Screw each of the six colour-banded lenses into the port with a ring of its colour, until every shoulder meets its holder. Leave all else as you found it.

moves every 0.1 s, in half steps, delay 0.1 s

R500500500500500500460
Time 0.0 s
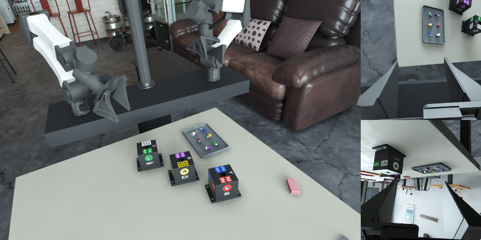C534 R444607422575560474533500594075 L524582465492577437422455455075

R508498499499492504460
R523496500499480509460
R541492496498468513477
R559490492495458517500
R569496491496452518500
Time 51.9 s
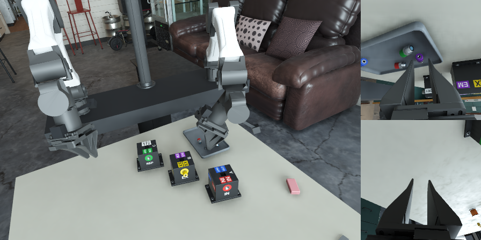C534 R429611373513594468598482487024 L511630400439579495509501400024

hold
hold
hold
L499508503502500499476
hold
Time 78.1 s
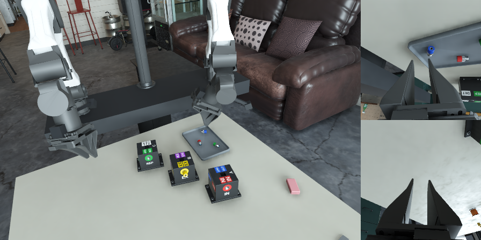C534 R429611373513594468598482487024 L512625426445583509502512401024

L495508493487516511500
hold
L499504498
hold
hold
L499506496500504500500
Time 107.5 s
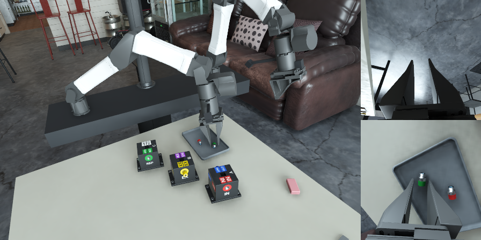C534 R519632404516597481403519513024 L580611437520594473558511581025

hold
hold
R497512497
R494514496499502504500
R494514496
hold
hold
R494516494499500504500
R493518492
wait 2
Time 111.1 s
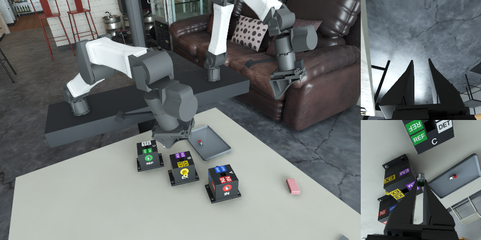C534 R482612380528594518532473591011 L580611437520594473558511581025

R454520478544580504500
R459518474543578502500
R465518478537566502500
R471516483530552500500
R480516490519534500500
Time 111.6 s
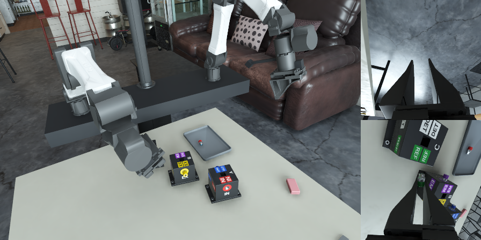C534 R471618374542586529580450533011 L580611437520594473558511581025

R489518498510520499500
R496510508506510498500
R501502515
R500496511
hold
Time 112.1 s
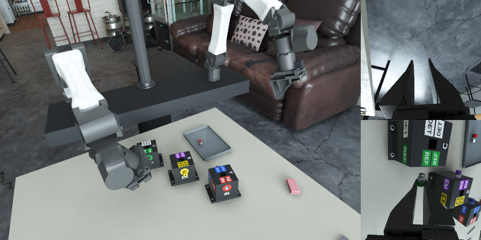C534 R468622375545584531583448519011 L580611437520594473558511581025

R503494501
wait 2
R505492502
R505492507
R503494509
R502494512499498498500
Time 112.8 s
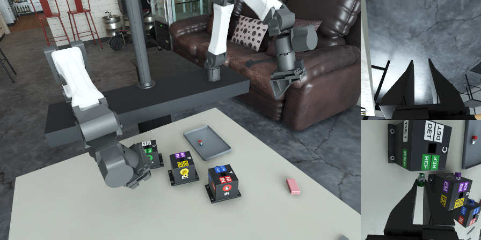C534 R468622376545584530583448519011 L580611437520594473558511581025

R502494512
R502492512502500499500
R503492508
R503492503
R503492503499500498500
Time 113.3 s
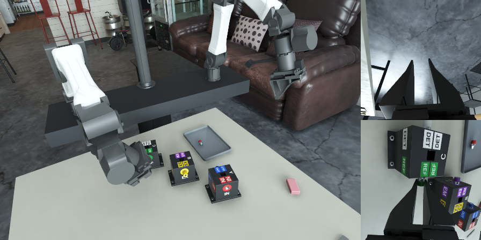C534 R468622378545584531583448519011 L580611437520594473558511581025

hold
R502492506500500500500
R501496508501500510500
R498498513503500522500
R498498518504500528500
R497496522505498528500
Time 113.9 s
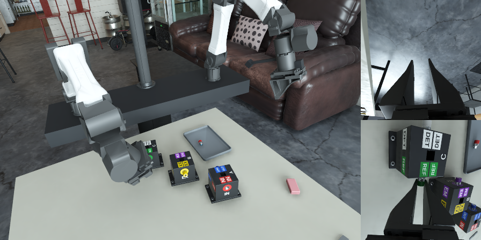C534 R468623379537588530588457520011 L580611437520594473558511581025

R495496523505498528500
R495496523505500528500
R495496523505500528500
R495494523504498528500
R495494523503498527500
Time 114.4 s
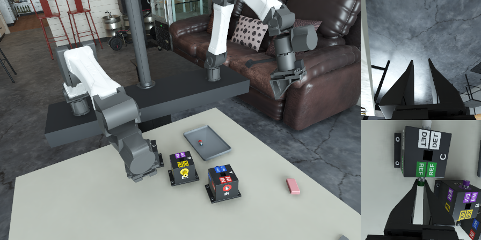C534 R468623379520594526594475521011 L580611437520594473558511581025

R497494522502500525500
R500496519500500523500
R502498512495500521500
R504498488489500510500
R507500466485500499500
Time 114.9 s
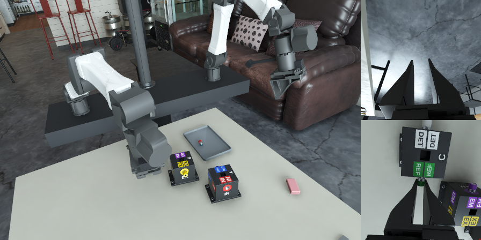C534 R468623379502598520597494521011 L580611437520594473558511581025

R511500464485500495500
R510498469486502496500
hold
R510498469
hold
R512498468
R511498471
R506496481491502499500
R501496496498502501510
R501496496
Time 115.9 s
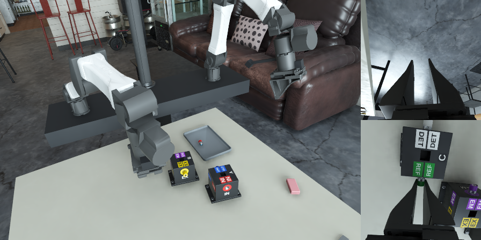C534 R468623378501598519597495523011 L580611437520594473558511581025

R500496494497504503500
hold
hold
R498496505496500501500
R502496506492500501500
